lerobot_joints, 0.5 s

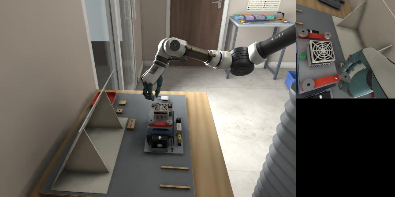R joints 28 35 81 55 -80 -37, 534 -408 977, -1 0 -100, 84 55 0, 15, tips 15 32 124, 24 61 125, 6 63 125, -10 43 56, -22 42 51. Torso joints 454. Base. Camera 703 396 1466, -15 -84 -52, -98 19 -2
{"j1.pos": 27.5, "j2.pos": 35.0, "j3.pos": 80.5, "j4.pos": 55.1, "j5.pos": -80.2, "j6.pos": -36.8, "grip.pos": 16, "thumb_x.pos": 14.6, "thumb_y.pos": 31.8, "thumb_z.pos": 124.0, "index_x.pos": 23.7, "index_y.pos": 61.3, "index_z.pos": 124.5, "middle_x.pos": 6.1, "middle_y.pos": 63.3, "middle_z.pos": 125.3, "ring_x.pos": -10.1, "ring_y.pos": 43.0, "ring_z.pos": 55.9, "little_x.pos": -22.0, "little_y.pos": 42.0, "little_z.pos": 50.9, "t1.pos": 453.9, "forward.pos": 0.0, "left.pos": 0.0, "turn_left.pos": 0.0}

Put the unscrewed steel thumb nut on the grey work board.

{"j1.pos": 21.6, "j2.pos": 36.3, "j3.pos": 85.9, "j4.pos": 44.3, "j5.pos": -72.3, "j6.pos": -14.0, "grip.pos": 1, "thumb_x.pos": 14.2, "thumb_y.pos": 40.2, "thumb_z.pos": 121.8, "index_x.pos": 23.4, "index_y.pos": 59.2, "index_z.pos": 123.9, "middle_x.pos": 6.0, "middle_y.pos": 58.0, "middle_z.pos": 123.2, "ring_x.pos": -10.4, "ring_y.pos": 42.4, "ring_z.pos": 56.1, "little_x.pos": -21.6, "little_y.pos": 42.0, "little_z.pos": 50.8, "t1.pos": 453.9, "forward.pos": 0.1, "left.pos": 0.0, "turn_left.pos": 0.0}
